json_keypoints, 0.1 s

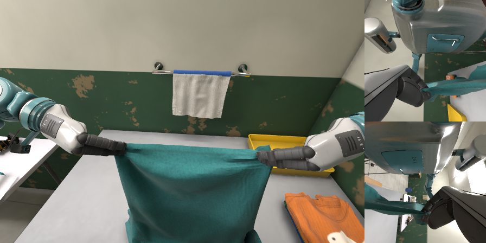R 379 -137 378, 39 66 -64, -66 69 31, 0, tips 8 44 121, 17 51 124, 4 57 125. L 376 170 377, 39 -66 -64, 66 69 -31, 0, tips 14 -43 122, 17 -56 126, 4 -53 124. Base. Head 6 36. Camera 147 9 623, 81 8 -58, 10 -99 0
{"right": {"points": [332.3, -216.5, 455.6, 385.2, -144.2, 375.2, 372.0, -130.5, 381.3], "thumb": [8.5, 43.8, 121.3], "index": [17.4, 51.5, 124.0], "middle": [3.6, 57.2, 124.8]}, "left": {"points": [329.4, 248.6, 454.0, 382.6, 176.5, 373.6, 369.5, 162.7, 379.8], "thumb": [13.8, -43.3, 122.1], "index": [16.7, -55.9, 125.7], "middle": [3.9, -52.7, 123.5]}, "base": [0.0, 0.0, 0.000], "head": [0.101, 0.621]}

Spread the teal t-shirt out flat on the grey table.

{"right": {"points": [347.6, -212.4, 443.1, 402.9, -145.6, 359.5, 391.4, -130.7, 366.2], "thumb": [17.6, 63.3, 112.5], "index": [20.0, 37.5, 117.4], "middle": [4.8, 49.7, 121.1]}, "left": {"points": [344.8, 243.2, 441.5, 400.3, 176.6, 357.9, 389.0, 161.6, 364.7], "thumb": [17.7, -63.8, 112.6], "index": [19.9, -36.2, 117.5], "middle": [4.5, -47.6, 120.8]}, "base": [-0.2, -0.2, 0.000], "head": [0.100, 0.622]}
